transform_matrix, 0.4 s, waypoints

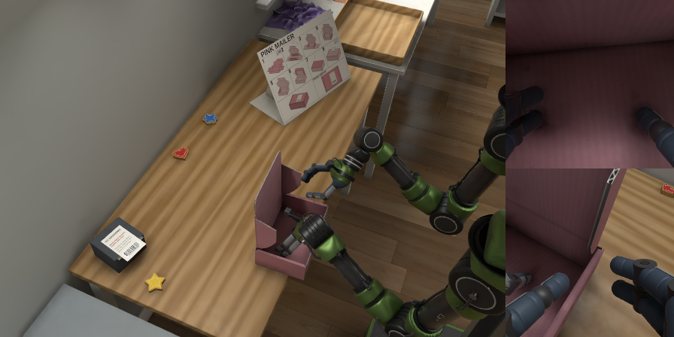R 558 -129 908, 75 32 -58, 54 -81 25, 36, tips 0 -27 146, 12 26 147, -12 26 147. L 563 15 802, 48 -1 -88, -12 -99 -5, 80, tips 0 49 145, 12 -47 146, -12 -48 146. Base. Camera 290 892 2156, 27 -61 -75, -91 -41 0
right matrix: 0.391 0.536 0.748 0.558 0.501 -0.806 0.316 -0.129 0.772 0.251 -0.583 0.908; gripper: 0.036; thumb: 0.000 -0.027 0.146; index: 0.012 0.026 0.147; middle: -0.012 0.026 0.147
left matrix: 0.871 -0.123 0.475 0.563 -0.133 -0.991 -0.012 0.015 0.473 -0.053 -0.880 0.802; gripper: 0.080; thumb: 0.000 0.049 0.145; index: 0.012 -0.047 0.146; middle: -0.012 -0.048 0.146
base: 0.000 0.000 0.000

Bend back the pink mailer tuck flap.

right matrix: 0.148 0.495 0.856 0.543 0.681 -0.679 0.275 -0.173 0.718 0.542 -0.438 0.931
left matrix: 0.875 -0.128 0.468 0.562 -0.131 -0.991 -0.027 0.016 0.467 -0.037 -0.884 0.791; thumb: 0.000 0.051 0.146; index: 0.012 -0.047 0.147; middle: -0.012 -0.044 0.148
